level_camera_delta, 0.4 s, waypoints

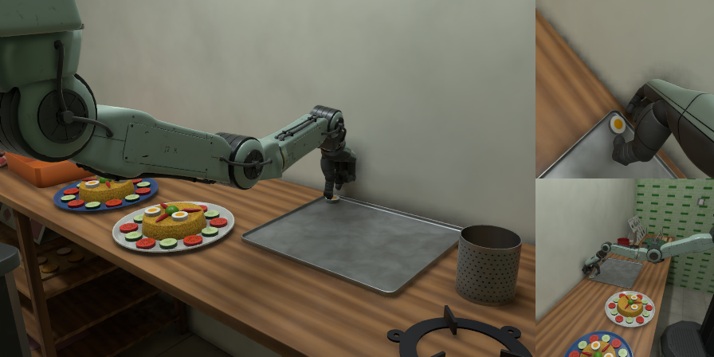R 165 515 1360, 1 100 1, 43 -2 90, 36, tips 20 18 137, 20 93 138, 8 52 89, -13 48 80. Base. Camera 547, -1 33 95, 100 4 0

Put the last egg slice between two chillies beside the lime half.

R481515495498500501501t499500500i500503501m500500500r500500499 B500500500
